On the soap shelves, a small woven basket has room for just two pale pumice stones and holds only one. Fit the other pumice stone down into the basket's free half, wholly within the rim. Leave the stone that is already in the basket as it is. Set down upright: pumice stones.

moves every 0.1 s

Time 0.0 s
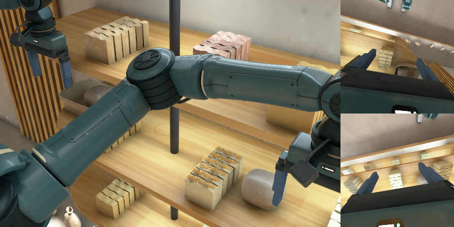C533 R556612343500600500418500557110e495572385 L423613459499600500417500556110e350568474

hold
R499499502500501496500
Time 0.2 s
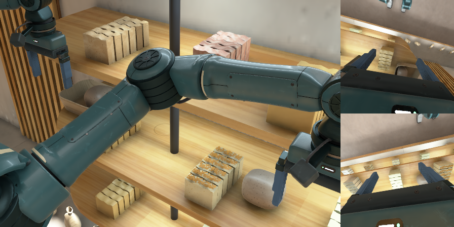C533 R556612343501600500418501557110e495572385 L423613459499600500417500556110e350568474

R498499506501502489500
R497497511501503480500
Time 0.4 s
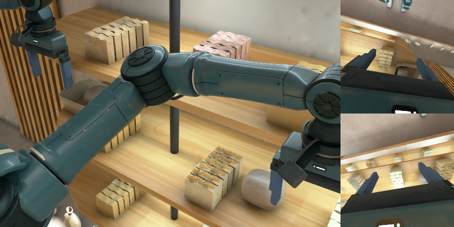C533 R556612345511599501419509559110e492572388 L424613459499600500417500556110e350568474

R496496514500504472497
R497496515498503468500
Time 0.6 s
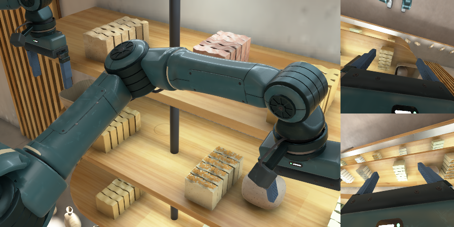C533 R555611348533594500425526561107e484573396 L423613459499600500417500556110e350568474

R499498515496502466500
R506506512492499466500
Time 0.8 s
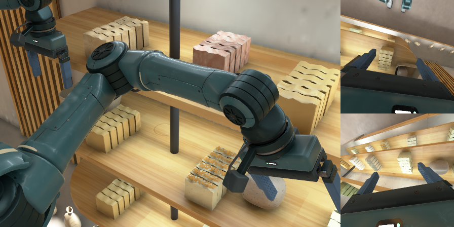C533 R555610351556583497435546560107e474577404 L423613459499600500417500556110e350568474

R514515507486497469500
R524527502481494473500
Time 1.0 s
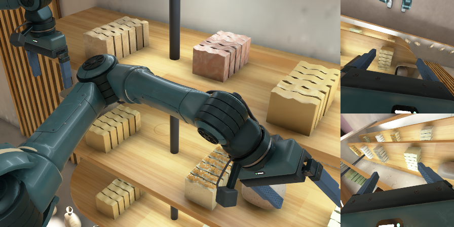C533 R558614353573567490446566552107e467586410 L423613459499600500417500556110e350568474

R531536500477490477496
R531541503475485482500
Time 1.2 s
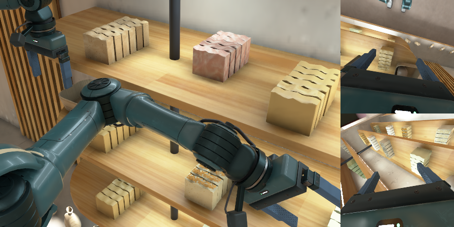C533 R565623353584553486454582534103e466600413 L423613459499600500417500556110e350568474

R527541511473482488500
R520537522473479494500
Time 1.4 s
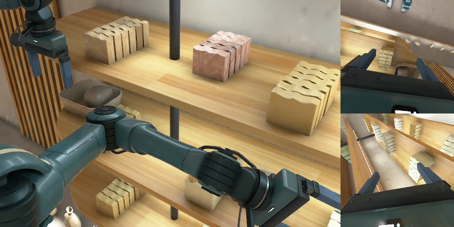C533 R570631356589544488457590511103e465616412 L423613459499600500417500556110e350568474

R514532532473477500500
R510529538473477504500
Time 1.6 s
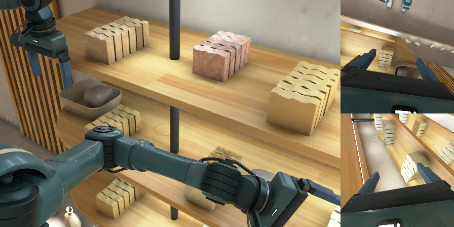C533 R573637363590543495457589485103e463628409 L423613459499600500417500556110e350568474

R507529541474478507496
R504529543474478510500
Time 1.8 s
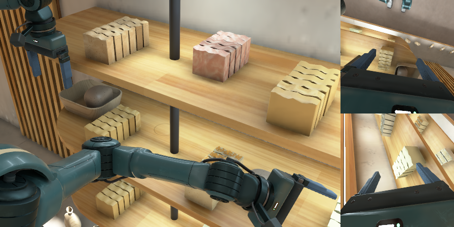C533 R574644372588547500457581461099e461634407 L423613459499600500417500556110e350568474

R501530545474479512500
R499528544475483513500
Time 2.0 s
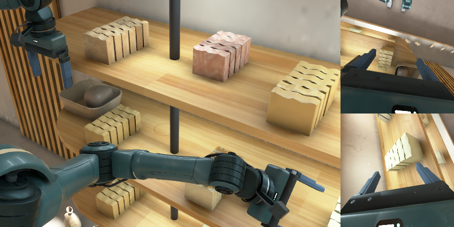C533 R574650382583555503457567440099e460636407 L423613459499600500417500556110e350568474

R497525543476487513497e495505499
R496519537480491511500e497511495
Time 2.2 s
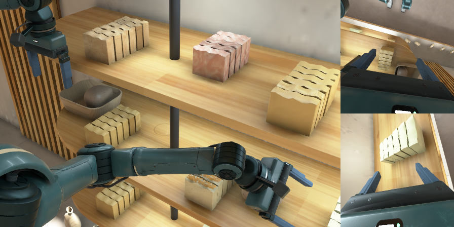C533 R573655391578563499458551425096e459637406 L423613459499600500417500556110e350568474

R495513527485495509500e500511494
R496506515491497506500e501508495
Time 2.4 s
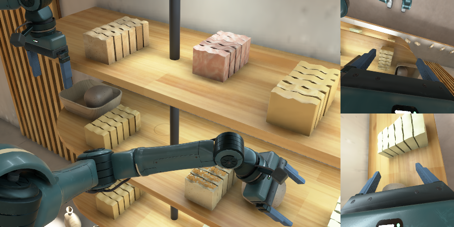C533 R572657396574567495458541419096e459640405 L423613459499600500417500556110e350568474

R498502506
hold
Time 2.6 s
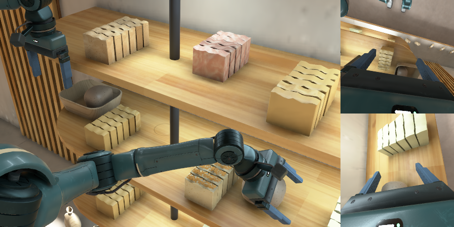C533 R572658397573568495458539419096e459641404 L423613459499600500417500556110e350568474

hold
R501500501500500500500
R500502505497500502500
